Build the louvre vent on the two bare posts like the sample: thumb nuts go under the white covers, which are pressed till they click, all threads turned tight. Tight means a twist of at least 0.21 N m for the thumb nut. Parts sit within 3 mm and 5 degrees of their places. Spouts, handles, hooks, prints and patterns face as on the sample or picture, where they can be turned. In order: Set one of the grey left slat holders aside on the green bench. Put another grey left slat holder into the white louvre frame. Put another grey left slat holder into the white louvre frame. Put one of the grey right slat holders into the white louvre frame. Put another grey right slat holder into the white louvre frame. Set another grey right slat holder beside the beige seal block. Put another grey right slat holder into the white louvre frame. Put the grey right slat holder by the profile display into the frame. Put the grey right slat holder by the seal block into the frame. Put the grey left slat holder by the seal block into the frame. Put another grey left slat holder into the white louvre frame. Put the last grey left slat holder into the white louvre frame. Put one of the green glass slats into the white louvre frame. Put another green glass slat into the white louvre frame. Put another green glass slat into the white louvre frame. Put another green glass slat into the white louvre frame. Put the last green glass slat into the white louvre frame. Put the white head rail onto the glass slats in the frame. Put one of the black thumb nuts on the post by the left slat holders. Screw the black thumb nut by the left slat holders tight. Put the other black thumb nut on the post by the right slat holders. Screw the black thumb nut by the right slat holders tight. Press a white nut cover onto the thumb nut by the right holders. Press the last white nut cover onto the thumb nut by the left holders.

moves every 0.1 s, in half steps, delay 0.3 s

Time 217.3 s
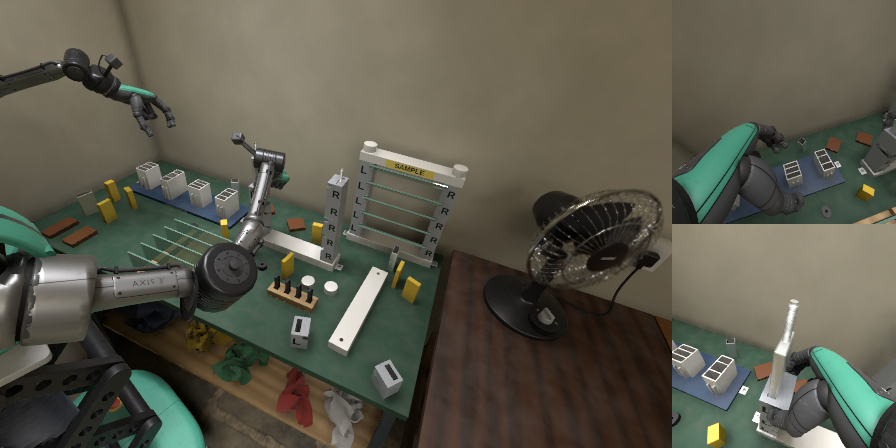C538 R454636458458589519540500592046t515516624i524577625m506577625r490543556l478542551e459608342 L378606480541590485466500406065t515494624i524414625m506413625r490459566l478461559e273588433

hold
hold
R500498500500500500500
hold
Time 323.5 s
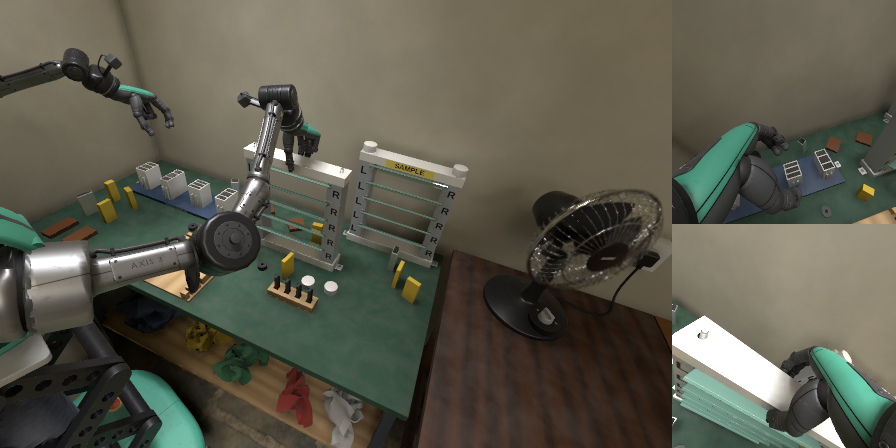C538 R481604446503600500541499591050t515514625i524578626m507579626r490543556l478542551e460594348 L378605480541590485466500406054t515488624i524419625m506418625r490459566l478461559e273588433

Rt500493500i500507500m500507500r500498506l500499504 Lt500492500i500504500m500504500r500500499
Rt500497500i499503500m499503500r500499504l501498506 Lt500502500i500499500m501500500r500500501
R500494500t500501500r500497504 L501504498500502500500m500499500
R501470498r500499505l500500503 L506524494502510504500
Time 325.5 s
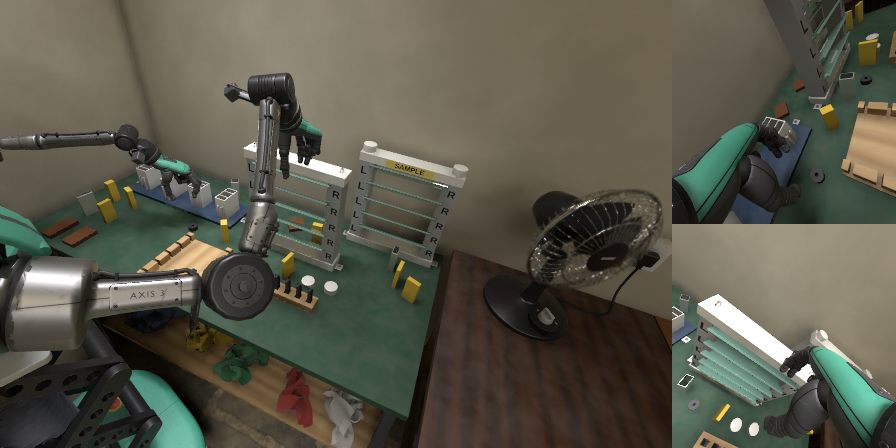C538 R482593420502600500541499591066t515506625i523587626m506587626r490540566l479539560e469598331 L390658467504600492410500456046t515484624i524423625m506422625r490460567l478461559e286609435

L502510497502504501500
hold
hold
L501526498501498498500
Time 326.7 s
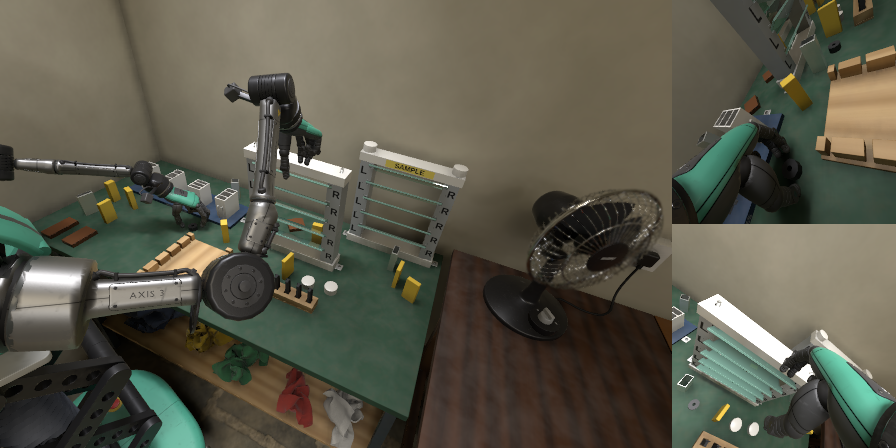C538 R482593420502600500541499591066t515506625i523587626m506587626r490540566l479539560e469598331 L393683464500600500404500471046t515484624i524423625m506422625r490460567l478461559e291617432

L498498499t500497500i500503500m500502500
R500500500 L497494498t500491500i500508500m500508500
L498492499t500488500i500512500m500511500
Lt500489500i500511500m500511500
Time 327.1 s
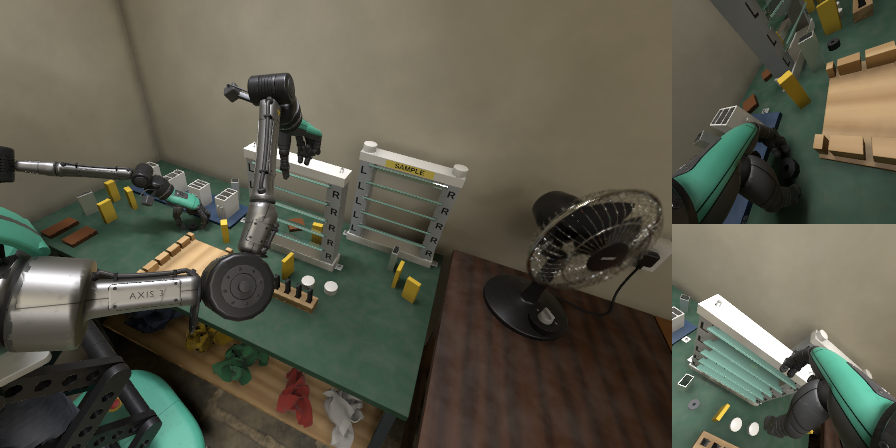C538 R482593419502600500541499591066t515506625i523587626m506587626r490540566l479539560e469598331 L393684464500600500404500471046t515484624i524423625m506422625r490460567l478461559e291618432

Lt500492498i499504499m500503499r500500499
Lt502480494i498510497m500508497r500500497l500500498
Lt504467486i498516494m500514493l501500497
L500494500t504466485i498519493m499516493r500500497
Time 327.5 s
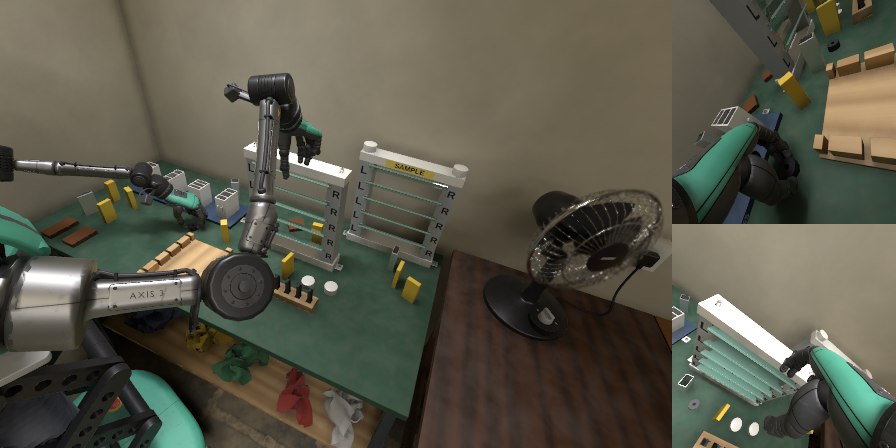C538 R482593419502600500541499591066t515506625i523587626m506587626r490540566l479539560e469598331 L393684464500600500404500471024t515473625i524434626m506434625r490460567l478461559e291617432

L500472500t504467485i498520493m499518493r500500497l501499498
L500448500r500500497l501500498
L498428499t504468486m500517493r500500497l500500498
L494420494t503471488i496516495m500515494r500500497l500500498
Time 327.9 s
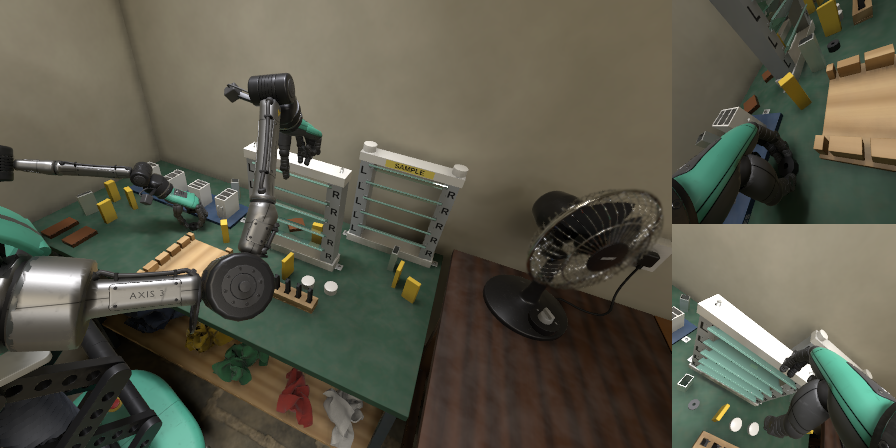C538 R482593419502600500541499591066t515506625i523587626m506587626r490540566l479539560e469598331 L393683464500600500404500471020t515469623i524434625m506434624r490460563l479461557e291617432

L489416488t503474490i497514496m500513495l500500498
L483416479t503477491i497513496m500512495r500499497l500499498
L475416469t502480493i498512496m500511496l500499498
L469418460t502482494i498511496m500510496
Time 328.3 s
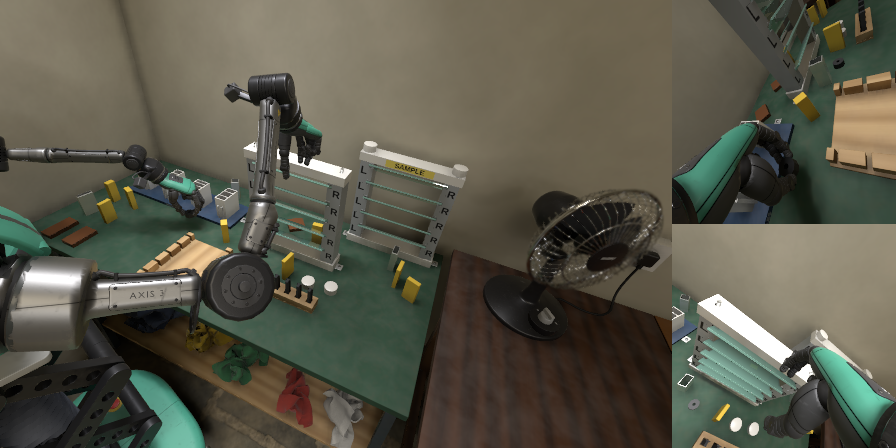C538 R482593419502600500541499591066t515506625i523587626m506587626r490540566l479539560e469598331 L392667464501600501404501471020t515470624i524435625m506434625r491460560l479460554e288612434

L464420457t502483495i498510497m499509497r499499499l500499499
L462424456497500501500
L467436459r499499499l500499499
L473452468t503480494i499510497r500499499
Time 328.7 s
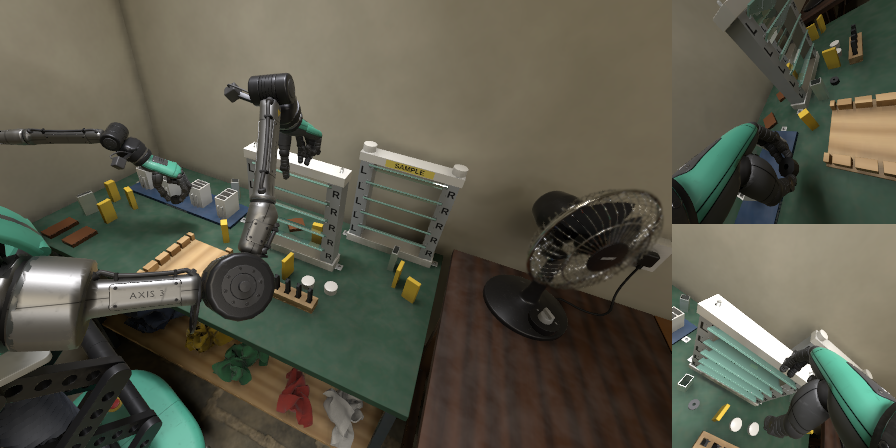C538 R482593419502600500541499591066t515506625i523587626m506587626r490540566l479539560e469598331 L386649457501600501404501471021t515471624i524435625m506434625r491459557l479459552e281603434

L485474483t503478492i499511496m500510496
Lt503477492i499512496r500499499
Lt502476491i498513496m500512495
Lt503474491i498514496
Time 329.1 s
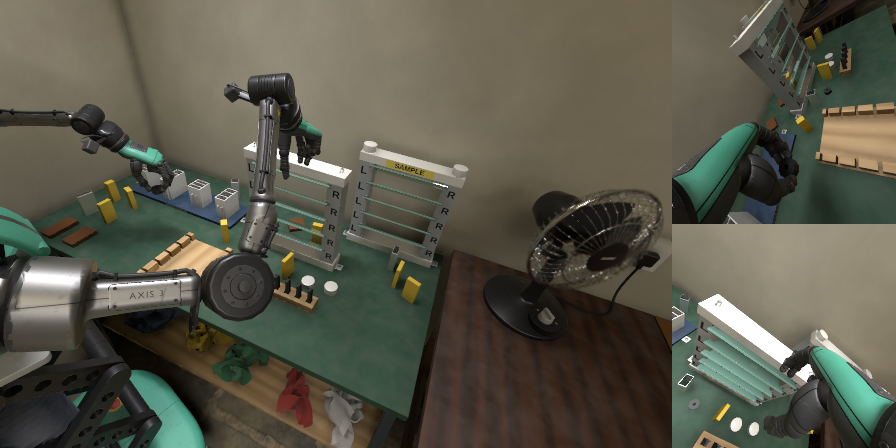C538 R482593419502600500541499591066t515506625i523587626m506587626r490540566l479539560e469598331 L380637449501600501404501471021t515471624i524435625m505435625r490458556l478458551e273592432

Lm500513495
Lt503475491
Lt502477492i498513496m500511496 B501498499
Lt502479493i498511496m500510496 B503490495
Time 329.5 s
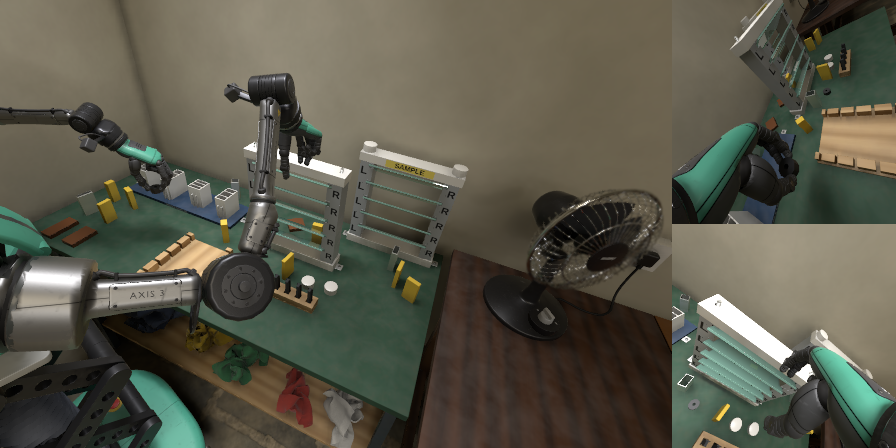C538 R482593420502600500541499591066t515506625i523587626m506587626r490540566l479539560e469598331 L380637449501600500404501471021t515471624i524435625m506435625r490457556l478458551e272591432

Lt502481494i498511497m500510497 B505479490
L508498495t502482495i498510497m499509497 B508468484
B511459479
Lt502483495i498509497m500508497 B513450475
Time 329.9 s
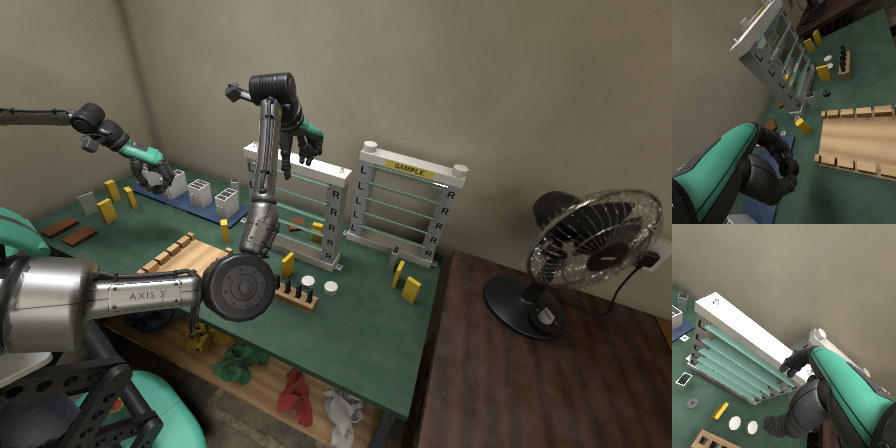C538 R484593418503600500542499591066t515506625i523587626m506587626r490540566l479539560e471598330 L382637448501600500404501472021t515471624i524435625m506435625r490457556l478458551e274591432

Lt502484495i499509498 B515443473
Lm500507497 B516439470
Li499508498 B516436468
B516435467
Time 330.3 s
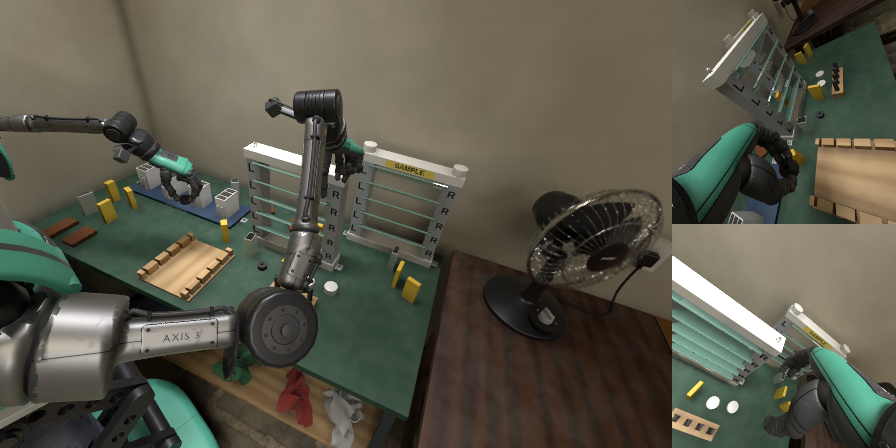C538 R508593400502600499548499588066t515506625i523587626m506587626r490540566l479539560e486598315 L408637437501600500402501478021t515471624i524435625m506435625r490457556l478458551e296591429

Lt501485496 B516435468
B516438470
B514443472
B513450475
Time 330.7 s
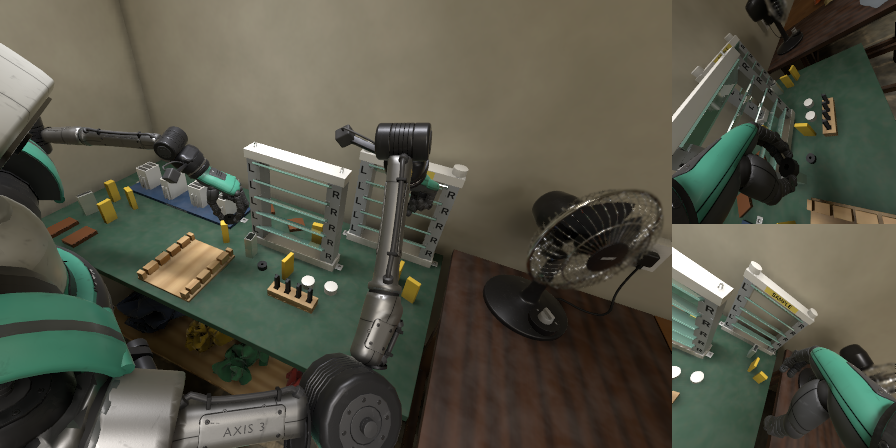C538 R540593372502600499556499583066t515506625i523587626m506587626r490540566l479539560e509598290 L444637418501600500401500487021t515471624i524435626m506435625r490457556l478458551e330591421

Lt502484495i498509497 B511458479
B509467484
B506477488
Lt502482494m500508497 B503489494
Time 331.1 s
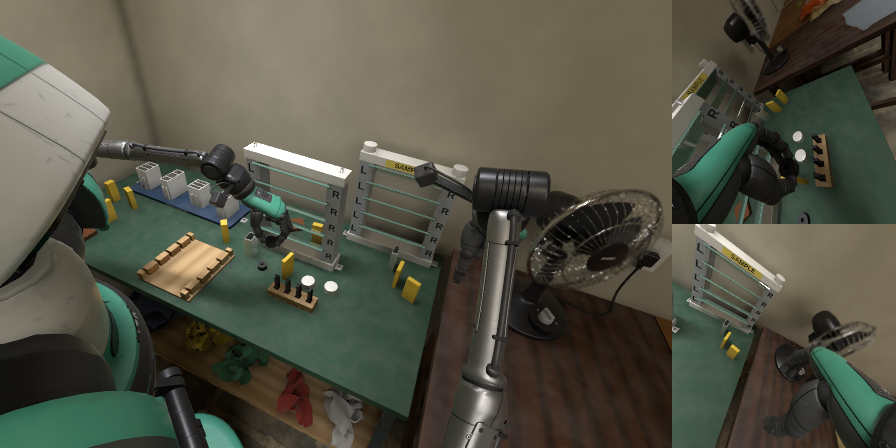C538 R565593346502600500562499578066t515506625i523587626m506587626r490540566l479539560e528598266 L473637400500600500400500495021t515472624i524436625m506435625r490457556l478458551e361591411

Lt502480494i499510497m500509497
hold
Lt502479494i498511497
Lt502480494
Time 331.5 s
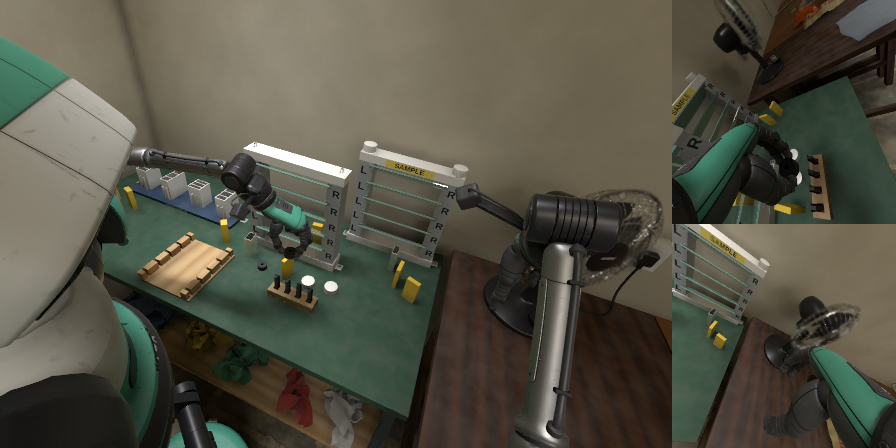C538 R573594336502600500564499577066t515506625i523587626m506587626r490540566l479539560e535598255 L482637392500600500400500498021t515471624i524435625m506435625r490457556l478458551e374591407

Lt502481494
Lt502482495i499510497
Lt502484495m500508497
Li499509497
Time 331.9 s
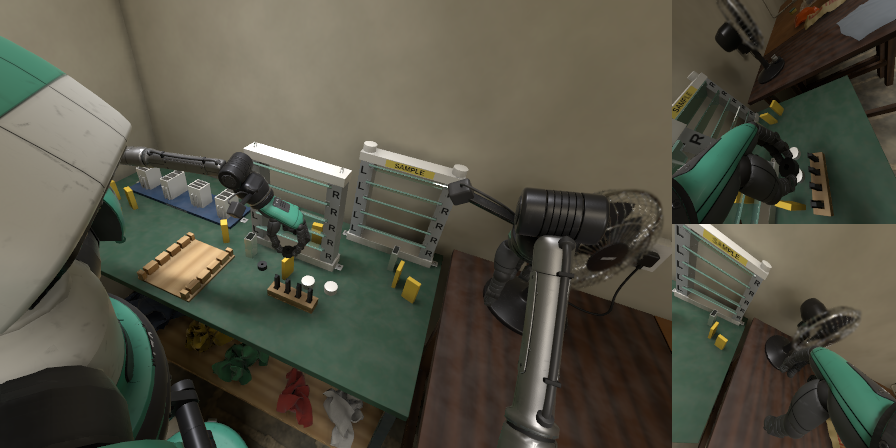C538 R572593337502600499564499577066t515506625i523587626m506587626r490540566l479539560e535598256 L481637393501600500400501498021t515471624i524435626m506435625r490457556l478458551e373591407

Lt502485496
Li498508498m499507498
E509500
E533499
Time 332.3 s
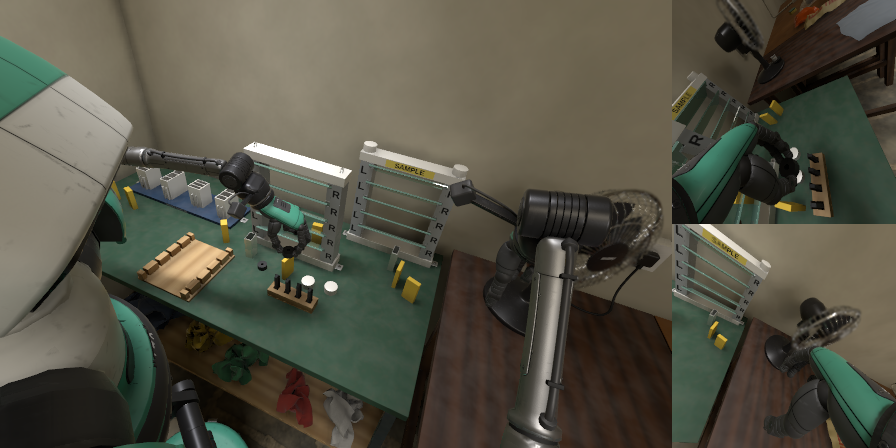C538 R572593337502600499564499577066t515506625i523587626m506587626r490540566l479539560e535598255 L481637393501600500400501498021t515471624i524436625m507435625r490457556l478458551e373591407

E566499
E599498
E623498
E634497
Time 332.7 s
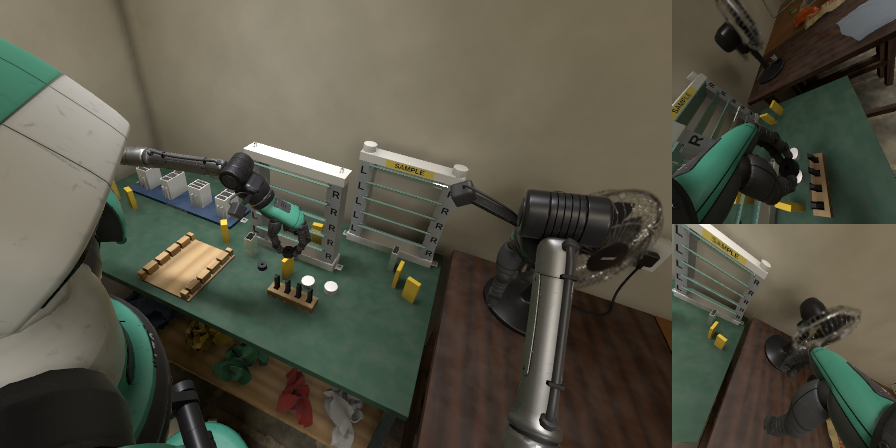C538 R572593337502600499564499577066t515506625i523587626m506587626r490540566l479539560e535598255 L482637393501600500400501498021t515471624i524435626m506435625r490457556l478458551e373591407

E630498
E611498
E579499
hold
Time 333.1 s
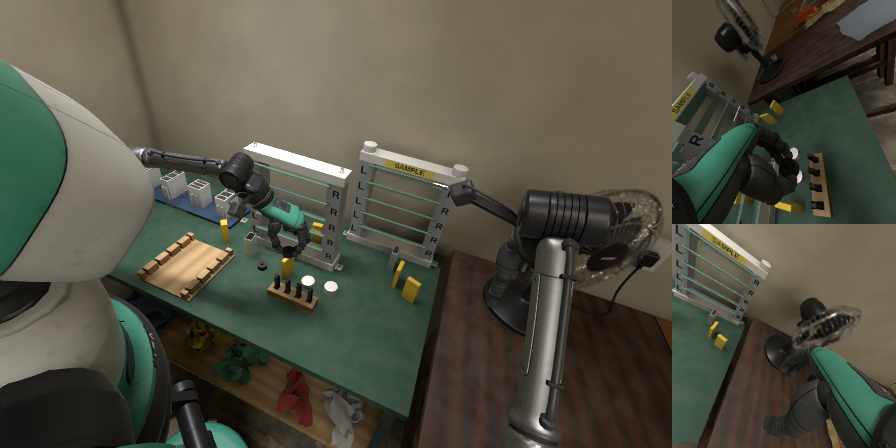C538 R572593337502600499564499577066t515506625i523587626m506587626r490540566l479539560e535598255 L481637393501600500400501498021t515471624i524435626m506435625r490457556l478458551e373591407

hold
hold
hold
hold
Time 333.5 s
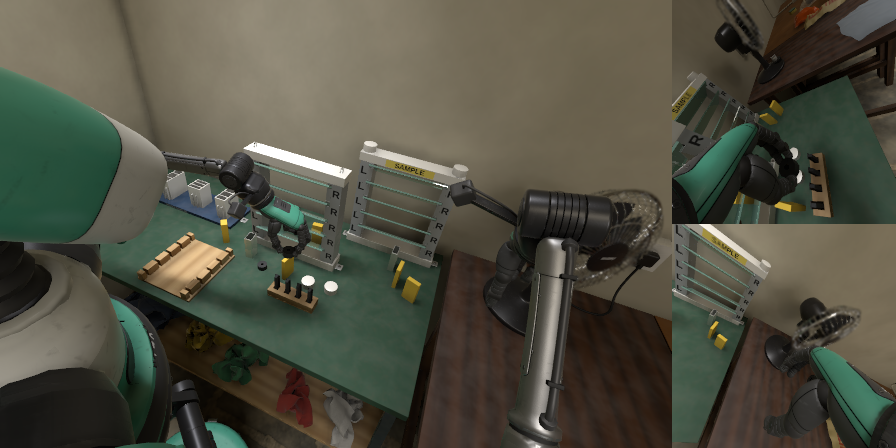C538 R572593337502600499564499577066t515506625i523587626m506587626r490540566l479539560e535598255 L481637393501600500400501498021t515471624i524435626m506435625r490457556l478458551e373591407

hold
Lt501485496
L497488510500498500500t501486496
L491466529500492500500
L486446550500484500500t500487497i499507498m500506498
L484432561500480500500
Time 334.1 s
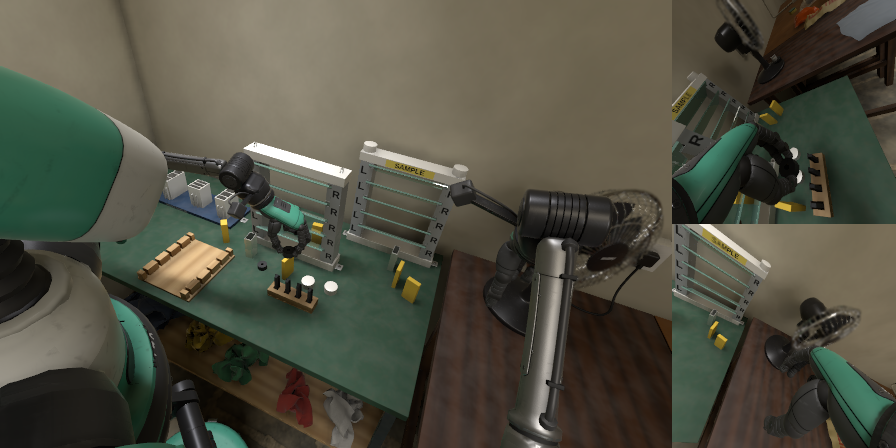C538 R572593337502600499564499577066t515506625i523587626m506587626r490540566l479539560e535598255 L481637393501600500400501498021t515472624i524435626m506435625r490457556l478458551e373591407

L481424566500480500500
L480422569500480500500t501487497
L482424568500480500500t502488497i499506498
L482424568500480500500m500505498
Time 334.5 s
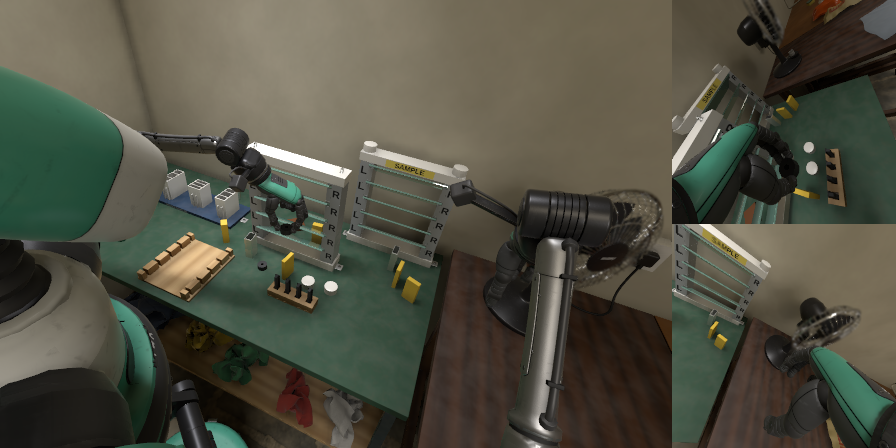C538 R572593337502600499564499577066t515506625i523587626m506587626r490540566l479539560e535598255 L479625404501600500401501486022t514472624i524435626m506435625r490457556l478458551e370585406

L482424568501480502500t501489497
L482424568501480502500t501488497
L478428569500478500500t501487496i499507498m500506498
L473432573500478500500t501486496
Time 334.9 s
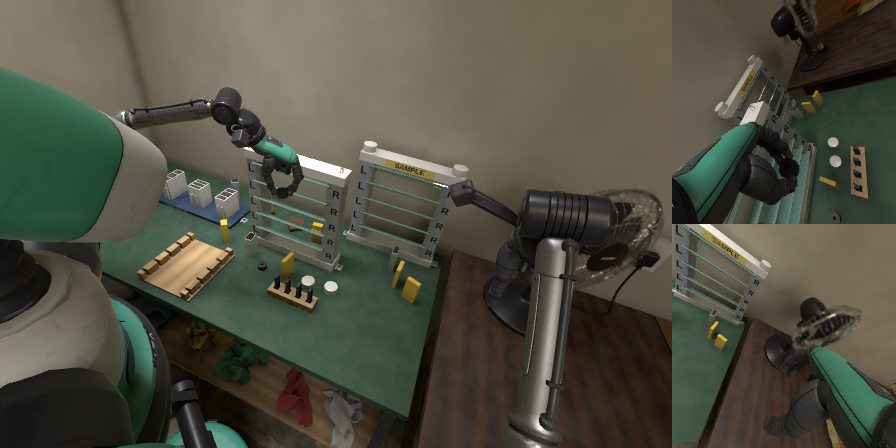C538 R572593337502600499564499577066t515506625i523587626m506587626r490540566l479539560e535598255 L475608419501600500404501472022t515472625i524435625m506435625r490457556l478458551e369581406

L466440576501476502500t501485496
L458452579503476501500t501484495i499508497m500507497
L451466582503474501500t502484495i499508498
L442482580500474500500
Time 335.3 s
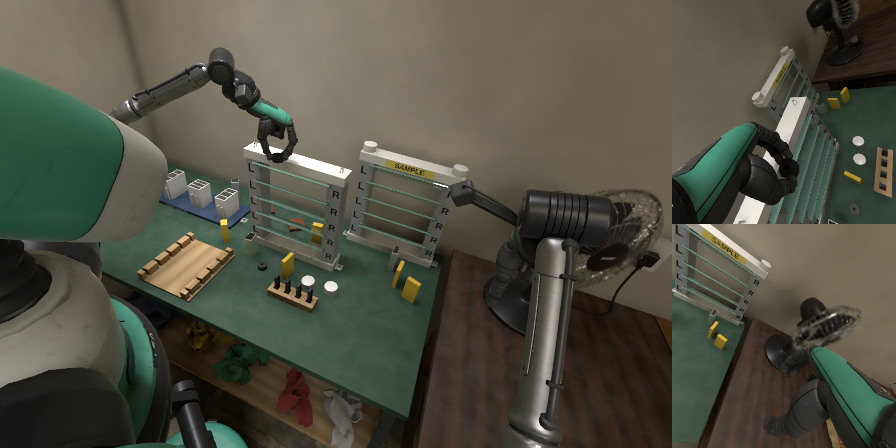C538 R572593337502600499564499577066t515506625i523587626m506587626r490540566l479539560e535598255 L469593435501600499410500457022t515472624i524436625m506435625r490457556l478458551e373583408

L437498578500474500500t502482495i498509498m500509497
L431514574503474501500i498510497
L435522566503478501500
L442526553500482500500m500508497
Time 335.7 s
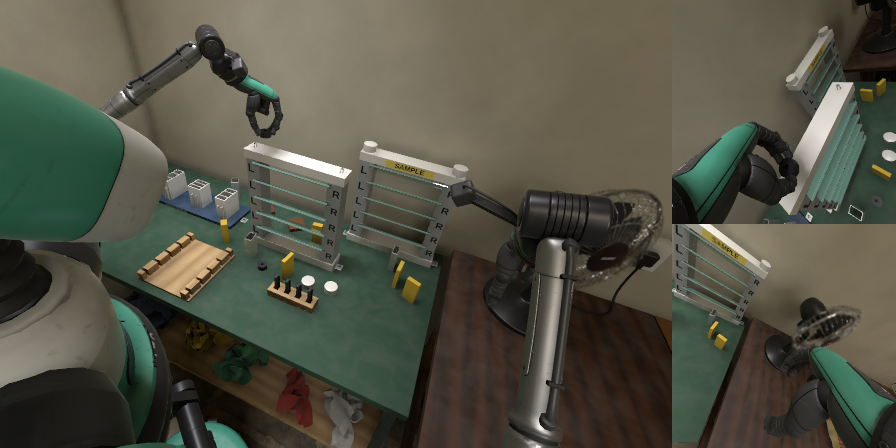C538 R572593337502600499564499577066t515506625i523587626m506587626r490540566l479539560e535598255 L458587452501600499420500440021t515471624i524435625m506435625r490457556l478458551e373582408

L460522536500488500500t502483495i499508497
L480512516t502484495m500507497
L495502504500498500500i499508498
Lt502483495
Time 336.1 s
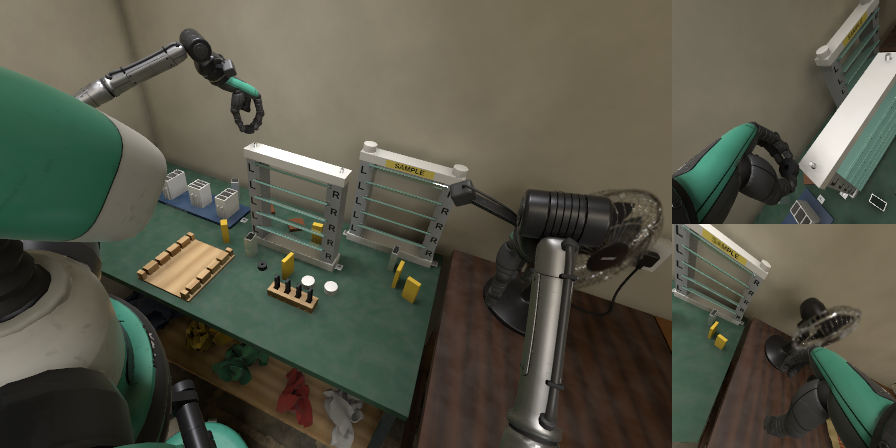C538 R572593337502600499564499577066t515506625i523587626m506587626r490540566l479539560e535598255 L445592465500600499430500429021t515472624i524436625m506435625r490457556l478458551e364575403

Lt502481494i498510497m500509496
hold
Lt502482495m500508497
L503500497i498509497
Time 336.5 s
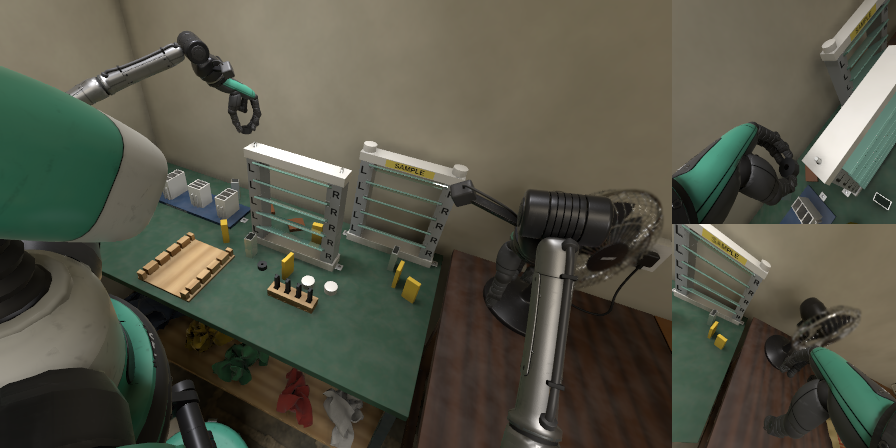C538 R572593337502600499564499577066t515506625i523587626m506587626r490540566l479539560e535598255 L444593466500600500431500428021t515471624i524435625m506435625r490457556l478458551e362572402

L506502494
L507502491
L507502491
L507502491
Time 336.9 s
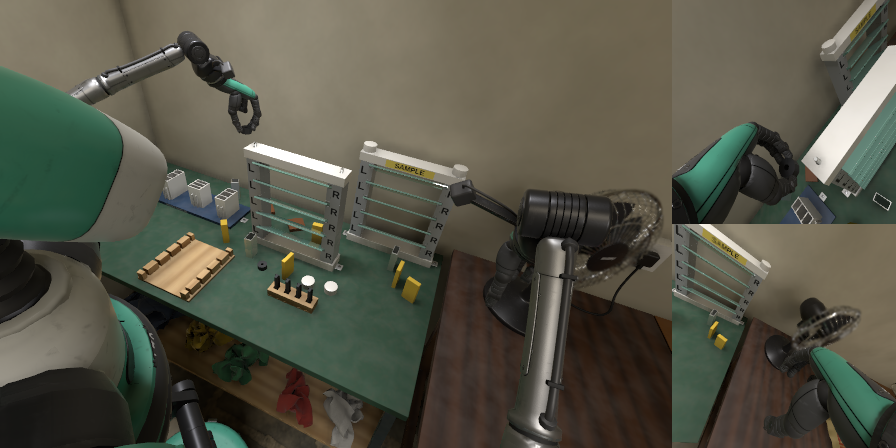C538 R572593337502600499564499577066t515506625i523587626m506587626r490540566l479539560e535598255 L444593466500600500431500428021t515472624i524436625m506435625r490457556l478458551e363572402

L508502493
L508502493
L507502491501500502500
L507502491
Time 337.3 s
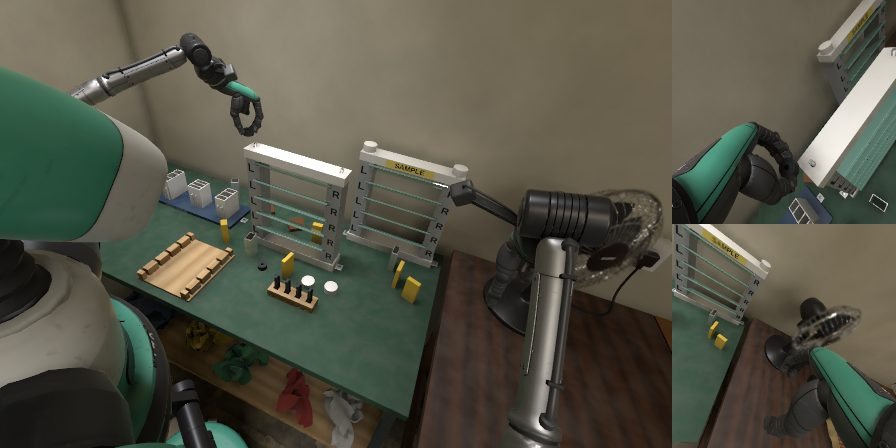C538 R572593337502600499564499577066t515506625i523587626m506587626r490540566l479539560e535598255 L446594464500600500431500428021t515472624i523436625m506435625r490457556l478458551e363572402

L508502493
L508502493
L507502491
L507502491
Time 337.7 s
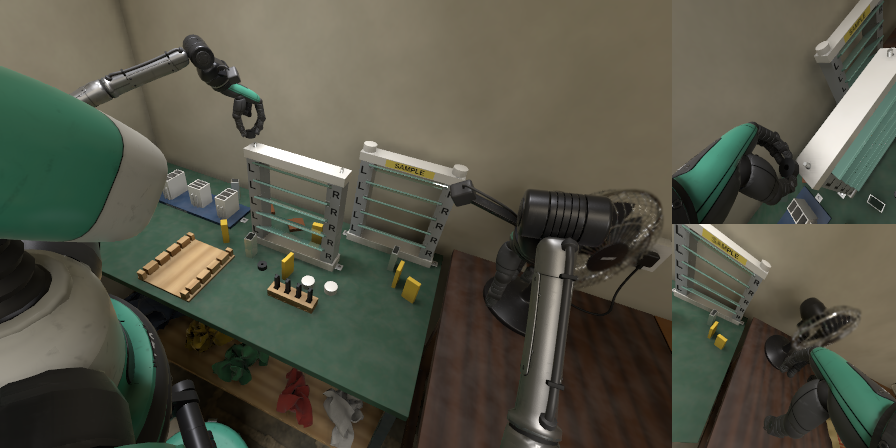C538 R572593337502600499564499577066t515506625i523587626m506587626r490540566l479539560e535598255 L448594462499600500431500428021t515472624i523436625m506435625r490457556l478458551e363573402

L507502491
L508502493
L506502494
L506502494498500501500
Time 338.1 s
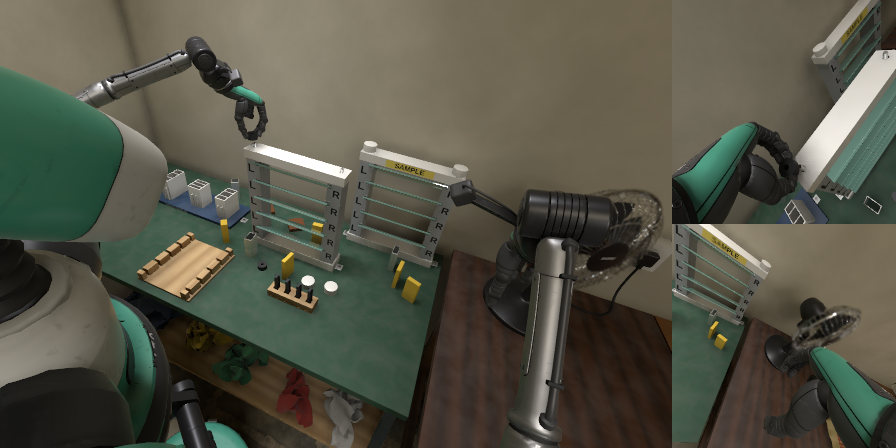C538 R572593337502600499564499577066t515506625i523587626m506587626r490540566l479539560e535598255 L449595461499600500431500428021t515472624i523436625m506435625r490457556l478458551e363574402

L506504494
L504506494
L501510497
L500510500
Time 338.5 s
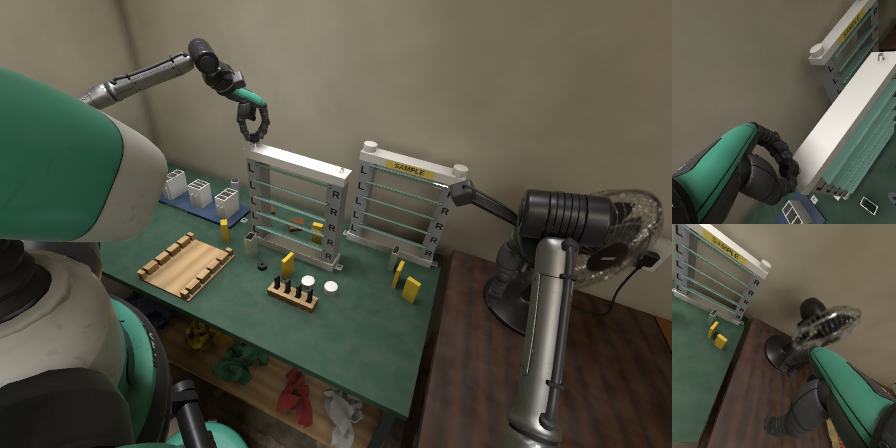C538 R572593337502600499564499577066t515506625i523587626m506587626r490540566l479539560e535598255 L451595459499600499431499428021t515472624i523436625m506435625r490457556l478458551e364574403

L500510500
L500510500
L500508500
L499506498
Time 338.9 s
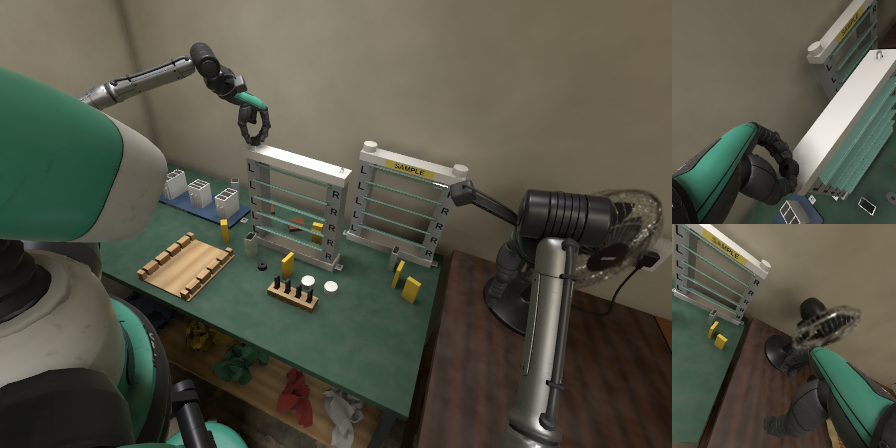C538 R572593337502600499564499577066t515506625i523587626m506587626r490540566l479539560e535598255 L451598459499600499431499428021t515472624i523436625m506435625r490457556l478458551e364574403

hold
L500506500
Lt503481494m499509497
hold
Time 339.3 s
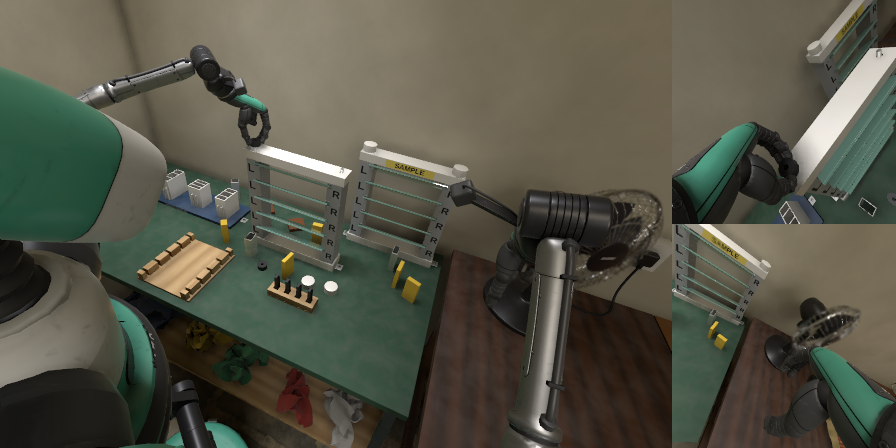C538 R572593337502600499564499577066t515506625i523587626m506587626r490540566l479539560e535598255 L451599459499600500431499428021t515471624i523436625m506435625r490457556l478458551e363573402

L497504499
L497500499
L497500497
L494500496t502480493i499511497
hold
L496500495
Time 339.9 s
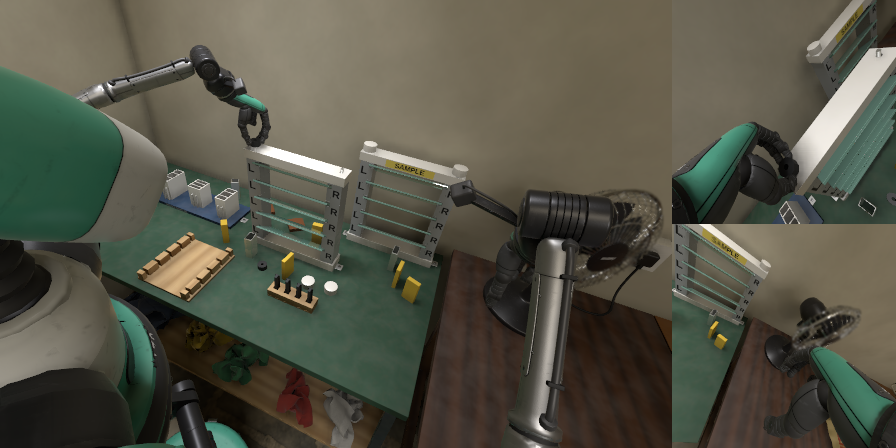C538 R572593337502600499564499577066t515506625i523587626m506587626r490540566l479539560e535598255 L451598459499600500431499428021t515471624i523435625m506435625r490457556l478458551e363573402

hold
Lt502482495m500511496
hold
L497500497500512500500
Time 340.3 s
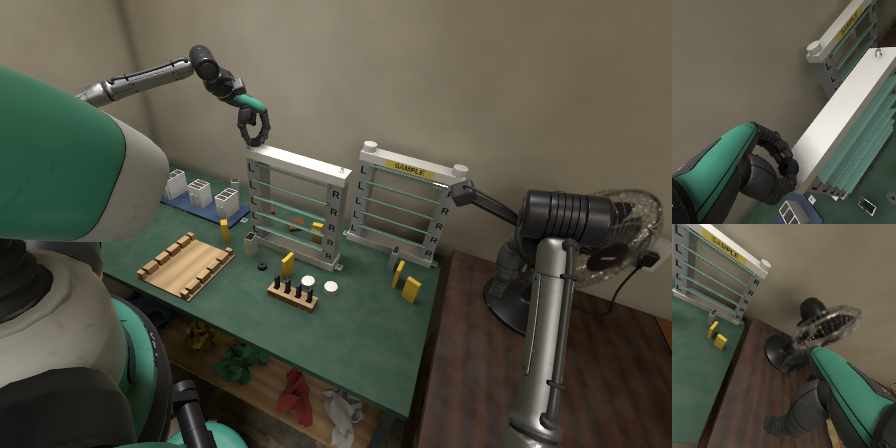C538 R572593337502600499564499577066t515506625i523587626m506587626r490540566l479539560e535598255 L451598459499600500431499428021t515470624i524434625m506434625r490457556l478458551e362572401

L497500497500528500500
L497500497501554502500t502484495i498511497m500510496
L497500497501578502500t501486495
L497500499501592502500t501487496i498510497m500509497
L497500499500594500500
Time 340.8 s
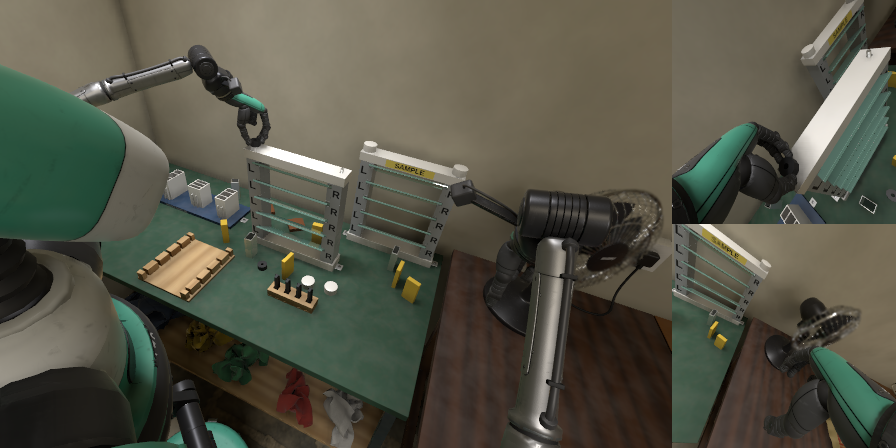C538 R572593337502600499564499577066t515506625i523587626m506587626r490540566l479539560e535598255 L451598459499600500424500435021t516470624i524434625m506434625r490457556l478458551e362572401

L498500501500594500500t501485495i498511497m500510496e591558540
L498500501501594502500t501483495
L498500501503586501500m500511496
L500500500501570502500t501482494i499512496
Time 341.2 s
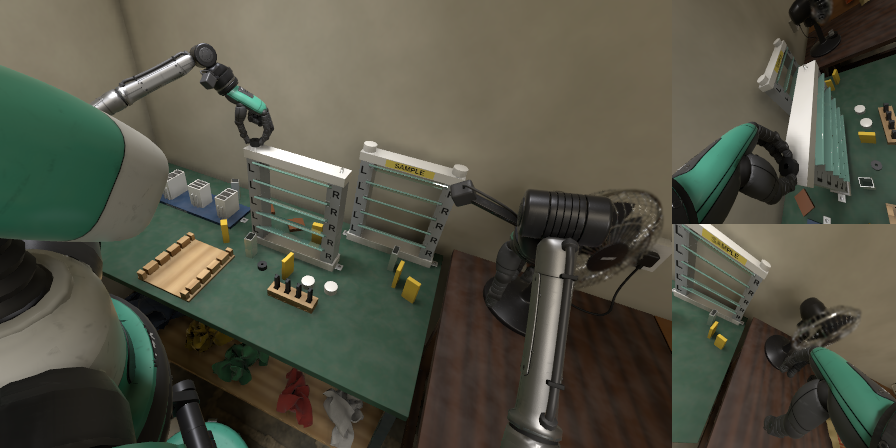C538 R572593337502600499564499577066t515506625i523587626m506587626r490540566l479539560e535598255 L451599459499600501400499490021t516470624i524434625m506434625r490457556l478458551e370581406

L497498499501542502500
L497498499501516502500i498511497
hold
hold
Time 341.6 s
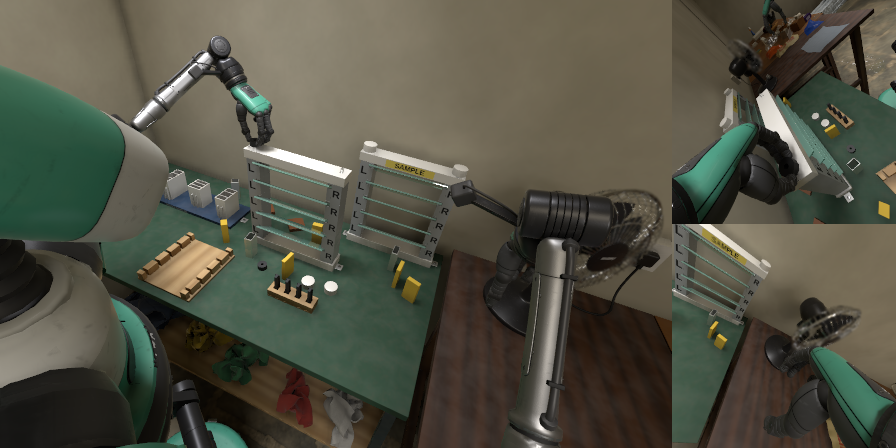C538 R572593337502600499564499577066t515506625i523587626m506587626r490540566l479539560e535598255 L451599459499600501413499549021t516470624i524435625m506434625r490457556l478458551e391586412

L497498499500486500500t501489497i499506498m500506498
L497500499500468500500t500499500i501501500m500501500
L498500501500436500500t500501500i501499500m500499500
L498500501500408500500t501501500i500498500m500499500
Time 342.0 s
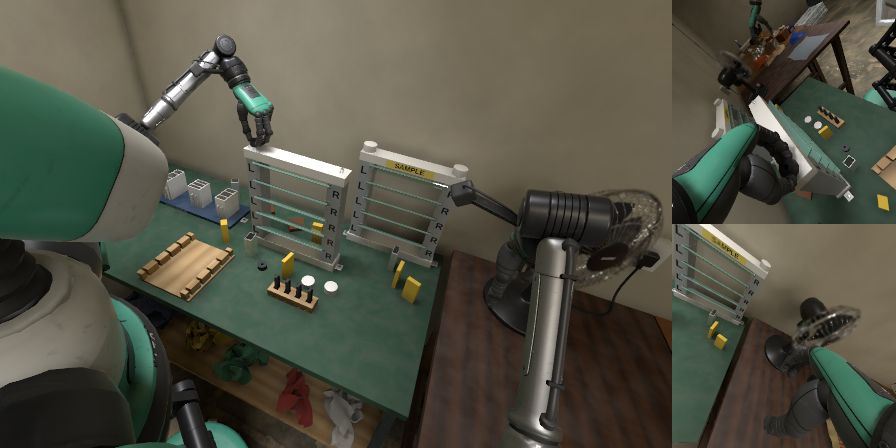C538 R572593337502600499564499577066t515506625i523587626m506587626r490540566l479539560e535598255 L451599459499600501417498556021t515471624i524435625m506434625r490457556l478458551e394585413

L497500499499394498500t501502500i500498500m500498500
L501500497499390496500t501503500i499498500m500498500
L504500499499392496500t500504500i499497500m500497500e420428461
L504500499499392498500i499497499m500498499
